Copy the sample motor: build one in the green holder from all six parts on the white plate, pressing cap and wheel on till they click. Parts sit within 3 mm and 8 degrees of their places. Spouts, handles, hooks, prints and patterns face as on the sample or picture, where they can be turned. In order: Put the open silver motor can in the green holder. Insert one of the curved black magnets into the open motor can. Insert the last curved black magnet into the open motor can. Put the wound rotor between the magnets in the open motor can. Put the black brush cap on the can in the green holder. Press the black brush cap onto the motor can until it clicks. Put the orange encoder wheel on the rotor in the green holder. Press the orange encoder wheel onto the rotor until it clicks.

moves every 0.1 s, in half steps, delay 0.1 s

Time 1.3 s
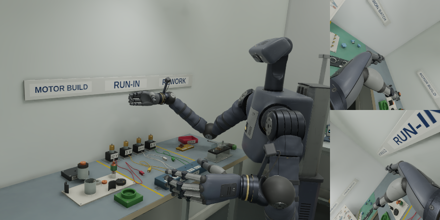C511 R476553580485501401401491515096t515488623i521606624m504606625r487607622l472604602e571605632 L518568415430497572572496569096t515512623i521394624m504394625r487393622l472396602e600629442

hold
B499500495
B496500484
B492500468
R505498504 L502498503 B489500453
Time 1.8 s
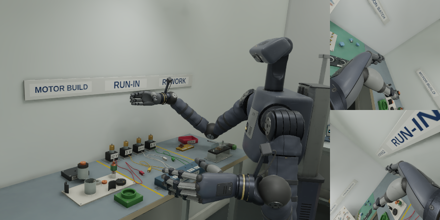C511 R480554586481501402402491519096t515488623i521606624m504606625r487607622l472604602e578605634 L515568419434497575575496566096t515512623i521394624m504394625r487393622l472396602e598629443

B486501441
R502500503 L499498503 B484501433
R501500502 B483501431
L500500500 B483501432
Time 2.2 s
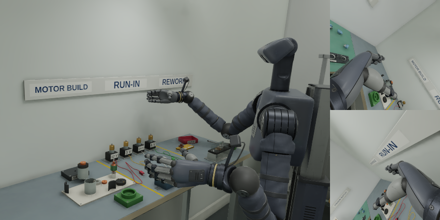C511 R502554612462501407408491538096t515488623i521606624m504606625r487607622l472604602e607605640 L503568442450497586586496550096t515512623i521394624m504394625r487393622l472396602e589629449

B485501436
B487501444
B489501457
L499500498 B493500472
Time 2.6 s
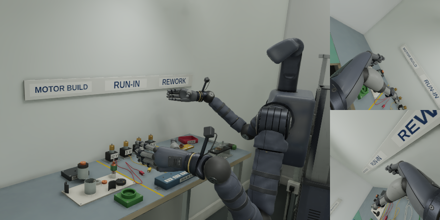C511 R525553631447501415416491553096t515488623i521606624m504606625r487607622l472604602e633605640 L497568463465497594594497535096t515512623i521394624m504394625r487393622l472396602e582629455

R498500497 L500500496 B497500487
R495500496 L500502496
hold
hold
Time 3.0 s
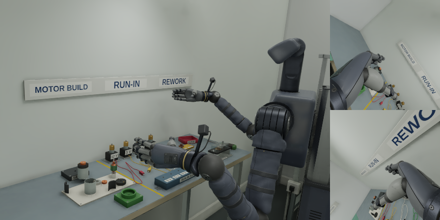C511 R528554632445501417417491555096t515488623i521606624m504606625r487607622l472604602e636605640 L496568465467497595595496532096t515512623i521394624m504394625r487393622l472396602e582629456

hold
hold
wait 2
Li499500500m500504500
Li498500500m500524497r500516501l500505502
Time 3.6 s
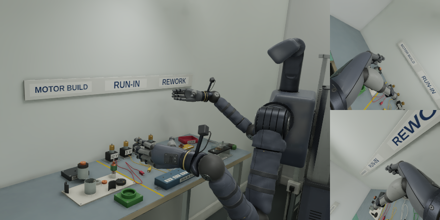C511 R528553632445501417417491555096t515488623i521606624m504606625r487607622l472604602e636605640 L496568465467497594595496532096t515512623i521394624m504395625r487393622l472396602e582629455

Li496500500m501550480r500543492l502529507
Li495500500m502554456r502562465l506558491
Lm502534457r503548448l507558463
Lm501512474r502522458l505532455
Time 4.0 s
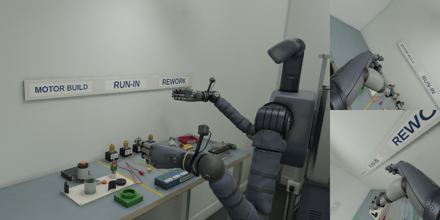C511 R528553632445501417417491555096t515488623i521606624m504606625r487607622l472604602e636605640 L496568465467497594595496532073t515512623i516395624m506454586r489457589l478454593e582629455

Ll501507470
Lm500501495r500500495l500499487
L498500501t500498501i500502501r500499496l500500494
L485510509496490493500t500490501i500511501
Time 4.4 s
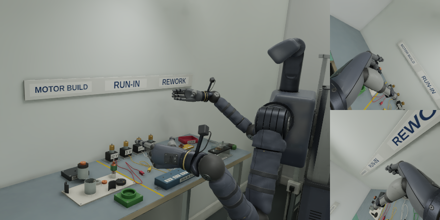C511 R528553632445501417417491555096t515488623i521606624m504606625r487607622l472604602e636605640 L496568465467497594595496532071t515512623i515397625m506456575r490461568l479461561e582629456

L467520522488478484500t500488501i500512501
L451534534481466476500t500487501i500512500
L438544540476458472500i500510500e476502526
L434550542475452470500i500504500e460502542
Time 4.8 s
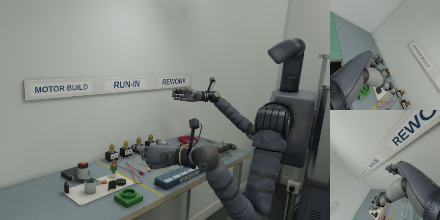C511 R528553632445501417417491555096t515488623i521606624m504606625r487607622l472604602e636605640 L485576471448515584583487554047t515497626i515413626m506456575r490460566l478461559e579629458

L434554542476450468500t500497498i500504500
L436558541476452468500t500496500i500499500
L436558541474452469500t500494500i500510499m500500499r500500499
L436558541474452469500t499500500i500501500e435482551
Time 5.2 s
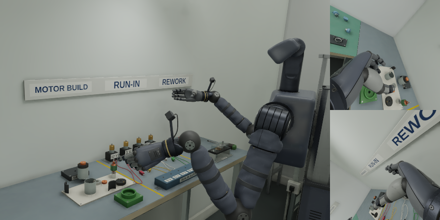C511 R528553632445501417417491555096t515488623i521606624m504606625r487607622l472604602e636605640 L470589480429543556555483582041t515493625i515417626m506456574r490460566l478461559e568629471

L434560542473452467500t500498500i500501500e428474536
L433560540473450467500t500496500i500503500e424466545
L433560540474452469500t501481498i501519497m500500498r500499498l501499498
L439552539476458472500t500498500i500498500m500500501r500500501l501500500
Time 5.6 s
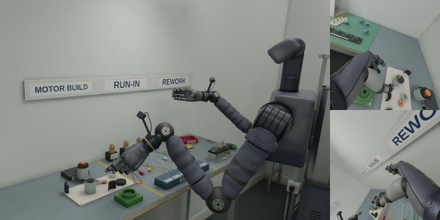C511 R528553632445501417417491555096t515488623i521606624m504606625r487607622l472604602e636605640 L455604487429568519518492598030t515486625i516425625m506456573r490460565l478461559e552622482

L448544534479464477500m500500501r500500501
L467526520487478487500
L490510506496492493500
hold
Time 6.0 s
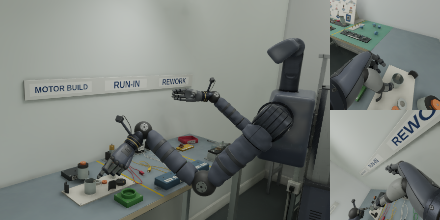C511 R528554632445501417417491555096t515488623i521606624m504606625r487607622l472604602e636605640 L448610492436577499500501600037t515488625i515417626m506456574r490460566l479461559e544615491

hold
L483514503
L465528507
L454540509
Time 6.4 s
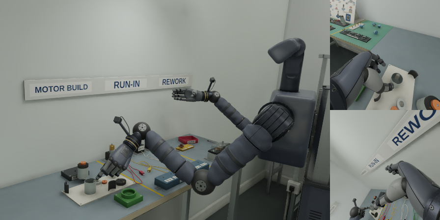C511 R528553632445501417417491555096t515488623i521606624m504606625r487607622l472604602e636605640 L445613492436577500500501600037t515489625i515417626m506456574r490460566l479461559e542614492

L454546509e480486491
L468544505e482490478
L484534500t500495500i500504500e494498482
L496520500t500487500i500512500
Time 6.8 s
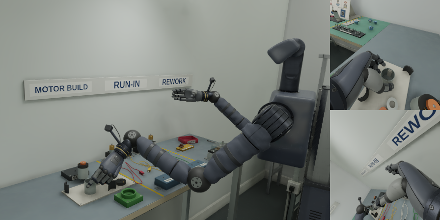C511 R528553632445501417417491555096t515488623i521606624m504606625r487607622l472604602e636605640 L437622493436577500500500600036t515488625i515418626m506456574r490460566l479461559e539611489

L500508500
Lt500497500i500505500
Lt500496499i500506499m500500499r500500499
Lt501489497i501512497m500500497r500500497l500499498
Lt501482496i502517496l501500497
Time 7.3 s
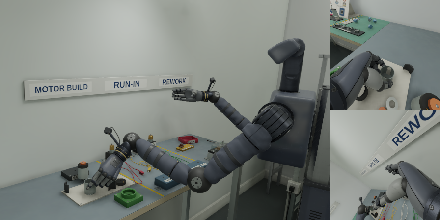C511 R528553632445501417417491555096t515488623i521606624m504606625r487607622l472604602e636605640 L437623493436577500500500600024t515480625i515426625m506456573r490460565l479461559e539612489

Lm500500497r500500497l501500497
Lt501482496i502517497m500500497r500500497l501500498
Lm500500497r500500497l500500498
Lm500500497r500500497l500500498
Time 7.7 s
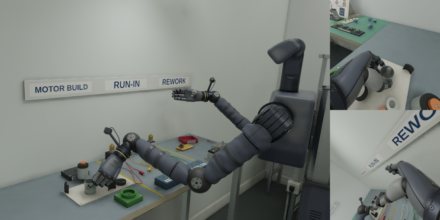C511 R528553632445501417417491555096t515488623i521606624m504606625r487607622l472604602e636605640 L437623493436577500500500600023t515479624i516427626m506456569r490460561l479461555e539612489

L502498499501502502500
L506482499501504502500m500500497r500499497l500499498
L514466496500508500500
L523464491500524500500i502517496m500500497r500499498l500499498
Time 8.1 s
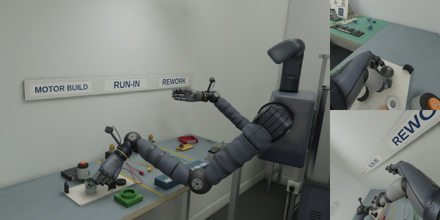C511 R528553632445501417417491555096t515488623i521606624m504606625r487607622l472604602e636605640 L439620493436576502504500600023t515479624i516427626m506456566r490459558l479460553e540613488

L534472487500542500500
L543476482500554500500m500499498r500499499l500499499
L549478480500562500500e551532406
L551482481498564501500e553522398
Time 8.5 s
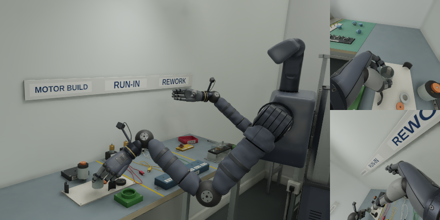C511 R528553632445501417417491555096t515488623i521606624m504606625r487607622l472604602e636605640 L448615491441577526541500591023t515479624i516427626m506455563r490459557l478459551e549620472

L553484483498564501500t502483496i501517496r499499499l500499499e552510399
L551488481500564500500e548500401
L550490482502564499500e545492403
L551492484502564499500e542482407
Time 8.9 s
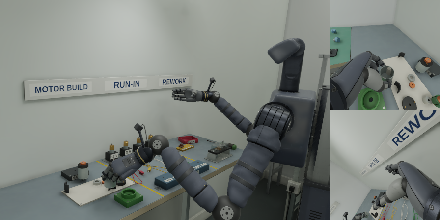C511 R528553632445501417417491555096t515488623i521606624m504606625r487607622l472604602e636605640 L460612488460577550579501562023t515479624i515427625m506455563r490458556l478458551e560621451

L551494484500564500500
L549498485500564500500
L545504485502560499500
L532512488502548499500
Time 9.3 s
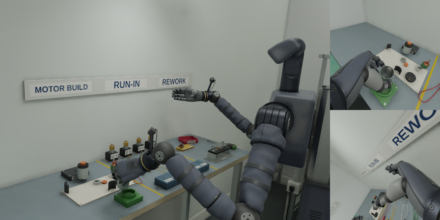C511 R528553632445501417417491555096t515488623i521606624m504606625r487607622l472604602e636605640 L472612485487577563598501519023t515479624i515427625m506455563r490458556l478458551e568615434

L519518493502534499500
L508514498502518499500
L502504499500506500500
hold
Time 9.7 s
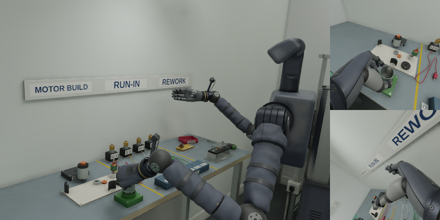C511 R528553632445501417417491555096t515488623i521606624m504606625r487607622l472604602e636605640 L474614484498577564600501503023t515479624i515427625m506455563r490458556l478458551e569613431

L503500501500500500500
hold
L499504503500496500500
L499508503500492500500
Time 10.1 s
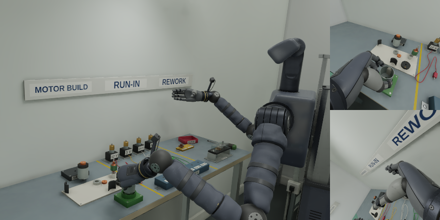C511 R528553632445501417417491555096t515488623i521606624m504606625r487607622l472604602e636605640 L475615484497577564600501504023t515479624i515427625m506455563r490458556l478458551e569613431

L499512503500494500500
L500516500
L500518500
L500518500
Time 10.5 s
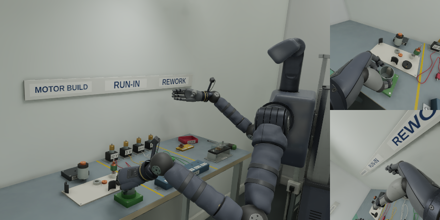C511 R528553632445501417417491555096t515488623i521606624m504606625r487607622l472604602e636605640 L474618485495577564600501506023t515479624i515427625m506455563r490458556l478458551e571615432

L502512499
hold
L500502500
hold
Lt501487497i501513497r500499500
Lt500495499i500504499r500499500
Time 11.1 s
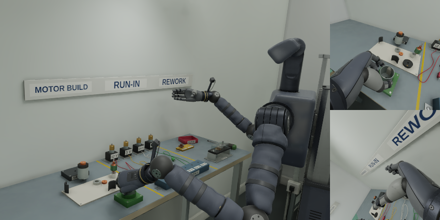C511 R528553632445501417417491555096t515488623i521606624m504606625r487607622l472604602e636605640 L474620485495577564600501506023t515479624i515427625m506455563r490458556l478458551e572615432

L500500500t500501500i500499500r500501500
Lt500502500i500498500r500501500
Lt500503500i500497500
L500498500t500504500i500496500
L500492500t500504500i501496500m500501505r500500503l500502504
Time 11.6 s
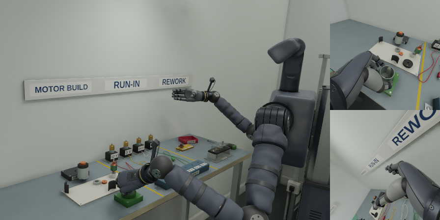C511 R528553632445501417417491555096t515488623i521606624m504606625r487607622l472604602e636605640 L474620485495577564600501506029t515483624i515423625m506455563r490458556l478458551e572615432

L497470499m500502507r500501504l500501503
L488452500500498500500t500495500i500505500m500501510r500502509l501502508
L463452501493488500500t500487500i500512500
L439464499486478499500i500512500
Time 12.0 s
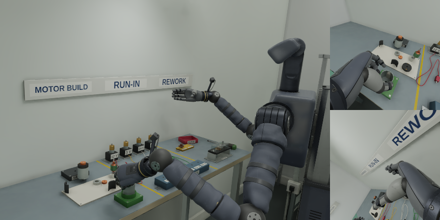C511 R528553632445501417417491555096t515488623i521606624m504606625r487607622l472604602e636605640 L471612485493578562599501510024t515480624i515426625m506457573r490460564l479461558e565612432

L421480496483474499500t500489500i500512500
L415494497481474500500t500499500i500502500
L415502497480472498500t501494498i501508498m500500499r500499499l500500499
L415508497480472498500t500497500i500503500m500500501r500499500l500500501
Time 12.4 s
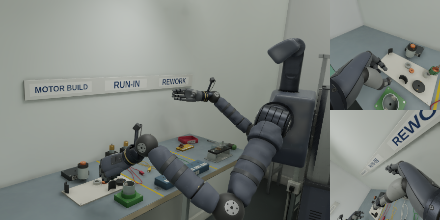C511 R528553632445501417417491555096t515488623i521606624m504606625r487607622l472604602e636605640 L452610483483586548596502529010t515471624i516436625m506457574r490460566l479461559e549606437

L413512499482472497500l500500501
L413514499481472495500t499499501m500500501r500500501
L414516500481472495500t500496499i501505499m500500499r500501500l501500499
L414518500483472494500t500501500i500501500m500499500l501500500
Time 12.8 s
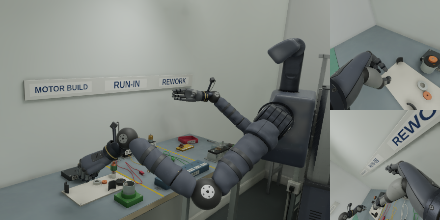C511 R528553632445501417417491555096t515488623i521606624m504606625r487607622l472604602e636605640 L433613482478592532588504548005t515468624i516439625m506457574r490460566l479461560e535600450

L421516501483474494500t500501500i500499500
L433512501485478495500
L462508502492488498500
L488504503m500501500
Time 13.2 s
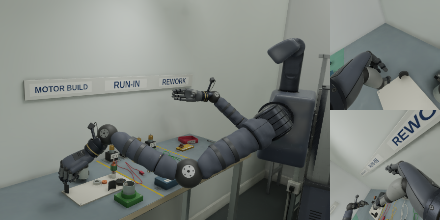C511 R528554632445501417417491555096t515488623i521606624m504606625r487607622l472604602e636605640 L419615482478596519579506560006t515468624i516439625m506456575r490460566l479461560e524592463

hold
L500500500500500500500
hold
hold
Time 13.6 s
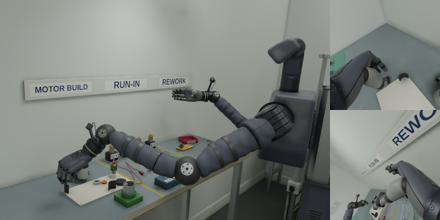C511 R528553632445501417417491555096t515488623i521606624m504606625r487607622l472604602e636605640 L419615481478596519579506561006t515468624i516438625m506457575r490460566l479461560e524591464

hold
hold
L493506516
L482514532
L475522543500498500500
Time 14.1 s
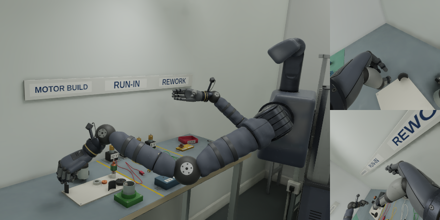C511 R528553632445501417417491555096t515488623i521606624m504606625r487607622l472604602e636605640 L418616484478596519579506561006t515468624i516438625m506457575r490460566l479461560e523590467

L475528543
L484532528498498501500
L495532508t500497500i500503500
L500520500t500496500i500504500
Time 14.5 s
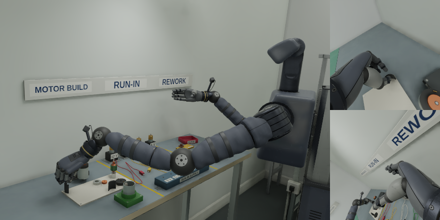C511 R528554632445501417417491555096t515488623i521606624m504606625r487607622l472604602e636605640 L413623491478596518579506562006t515468624i516439625m506457575r490460566l479461560e521588474

L500508500i500504500
Lt500496500i501505500
Lt500497500i501505500
Lt500497500i501505500
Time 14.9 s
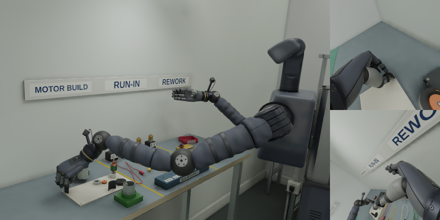C511 R528553632445501417417491555096t515488623i521606624m504606625r487607622l472604602e636605640 L413625491478596518578507562000t515464624i516444626m506457574r490460566l479461560e521589474

Lt500496500i500505500
Lt500498499i500503499
Lt501494498i501506497m500500498r500499499l500500499
Lt501490496i502510495m500500497r500500497l500500497
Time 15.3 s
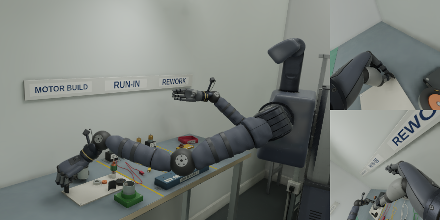C511 R528553632445501417417491555096t515488623i521606624m504606625r487607622l472604602e636605640 L413624491478596518578507562000t515463624i516447626m506457574r490460566l479461560e521589474

Lt501489496i502510496m500500497
L502496499m500500497r500500497l501500497
L512478497m500500497r500500497l501499498
L527460495m500500497l501499498
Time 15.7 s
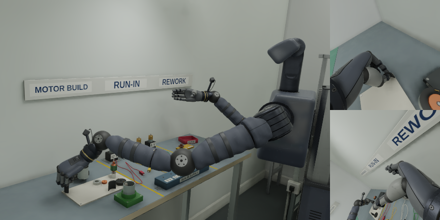C511 R528553632445501417417491555096t515488623i521606624m504606625r487607622l472604602e636605640 L414624491478596518578507562000t515461624i517447625m506457570r490460562l479461556e522589473

L553456491500496500500t501491497m500500497r500500497l500500498
L577458489502492499500
L591464488502490499500m500500497r500499497l500500498e537540445
L594468486499490498500
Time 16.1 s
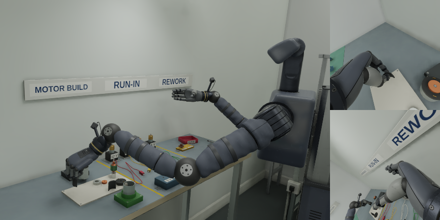C511 R528553632445501417417491555096t515488623i521606624m504606625r487607622l472604602e636605640 L427615489477596518576506565000t515461624i517447625m506457567r490460559l479460554e528598463

L595472487499492498500m500500497r500499498l500499498
L595474487501492497500
L597478486501490497500
L597482486499490498500t502491497m500499499r500499499l500499499
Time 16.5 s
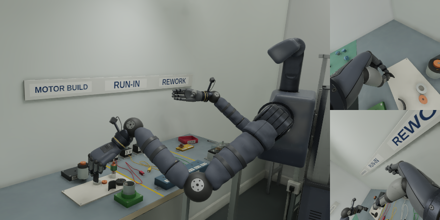C511 R528553632445501417417491555096t515488623i521606624m504606625r487607622l472604602e636605640 L447608486476596516571507570000t515461624i517447625m506457564r490459557l478459552e536604454

L596486485499490498500e535520465
L592490487501490497500e533516466
L573502489501492497500m500499499r499498499e532518476
L551514493
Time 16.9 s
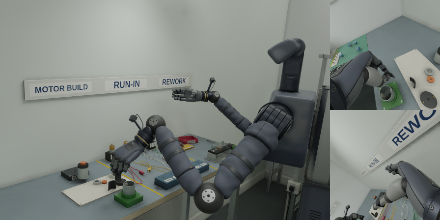C511 R528553632445501417417491555096t515488623i521606624m504606625r487607622l472604602e636605640 L468606483474596514566506575000t515461624i517447625m506456563r490458556l478458551e544608448

L526512496499498498500
L507504500500498500500
L500502500
hold
